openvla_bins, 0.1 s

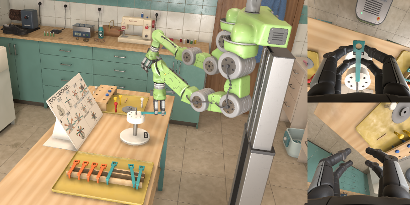R -35 -230 2174, -26 77 58, -74 23 -63, 34, tips 18 -25 146, 18 24 146, -18 25 146, -18 -24 147. L 29 53 1733, -1 90 44, 9 44 -89, 19, tips 19 17 145, 18 -18 146, -18 -12 145, -18 11 145. Base. Camera 1809, 7 -90 -43

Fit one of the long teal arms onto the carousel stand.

128 128 128 128 128 128 69 128 128 128 128 128 128 128 128 128 128 128 128 128 131 129 128 128 128 8 128 128 128 128 128 128 128 128 128 128 128 128 128 128 128
